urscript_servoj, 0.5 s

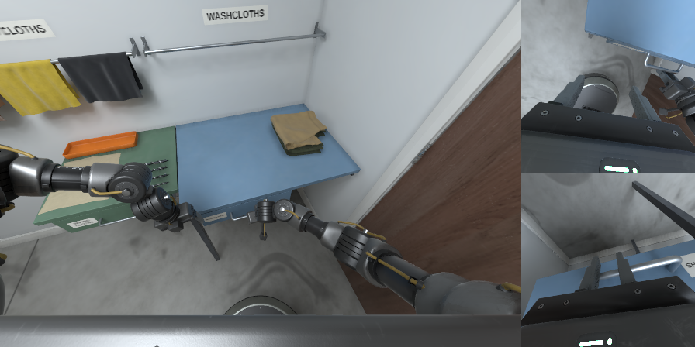R joints 33 4 -63 65 -30 -54 75, 528 17 701, 36 18 -91, -31 95 7, 29. L joints 81 46 -115 121 -52 -28 -5, 420 258 862, 17 -15 -97, 30 -93 19, 81. Torso joints 812. Base. Head 0 50. Camera 127 0 1503, 64 0 -77, 0 -100 0
servoj([0.5831, 0.0705, -1.1043, 1.1420, -0.5159, -0.9357, 1.3013]) # right
rq_move(187) # right
servoj([1.4061, 0.8112, -2.0090, 2.1159, -0.9157, -0.4856, -0.0918]) # left
rq_move(67) # left
set_torso([0.812])
set_base([0.000, 0.000, 0.0000])
set_head([-0.0004, 0.8781])

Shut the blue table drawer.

servoj([0.5927, 0.0603, -1.1013, 1.1169, -0.5128, -0.9238, 1.2941]) # right
set_base([0.000, 0.000, -0.0003])
set_head([0.0020, 0.8781])
